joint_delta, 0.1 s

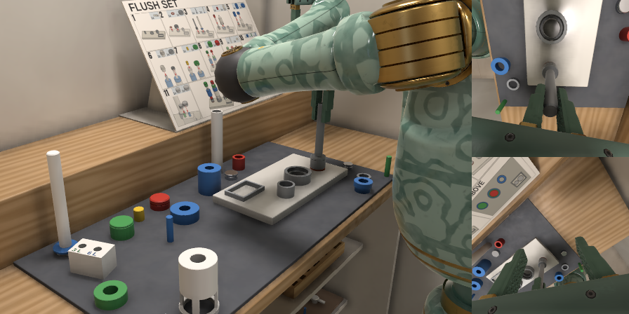R joints 123 20 -114 70 151 -105 92, 561 -146 299, 0 0 -100, -28 -96 0, 68. L joints 78 7 -74 99 124 -135 -135, 405 -21 155, 0 1 -100, 100 -2 0, 17. Torso joints 353. Base. Camera -264 810 483, 70 -61 -38, -66 -76 1

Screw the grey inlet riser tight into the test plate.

R500500500499500500500500 L500499499498499501504483 B500500500
